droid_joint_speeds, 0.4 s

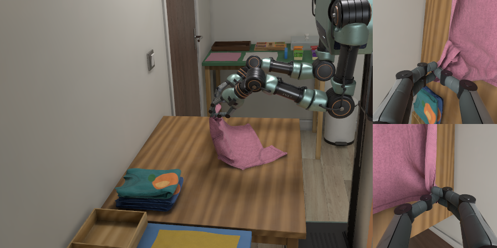R joints -5 -3 107 18 -59 -12, 547 -157 157, 68 29 -67, 71 0 71, 0, tips 0 -1 142, 12 2 143, -12 12 147. L joints -3 -5 116 14 -70 -9, 546 150 218, 67 -29 -68, -71 0 -71, 0, tips 0 7 146, 12 -3 146, -12 -5 146. Torso joints 851. Base. Camera 416 1729 861, 14 -91 -39, -99 -13 -7

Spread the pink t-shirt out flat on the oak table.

[0.20, 0.00, -0.24, -0.02, -0.06, 0.01, 1.00, 0.000, 0.000, 0.000, 0.000, 0.000, 0.000, 0.000, 0.000, 0.000, 0.18, 0.03, -0.23, 0.01, 0.00, 0.07, 1.00, 0.000, 0.000, 0.000, 0.000, 0.000, 0.000, 0.000, 0.000, 0.000, 0.000, 0.000, 0.000, 0.000]
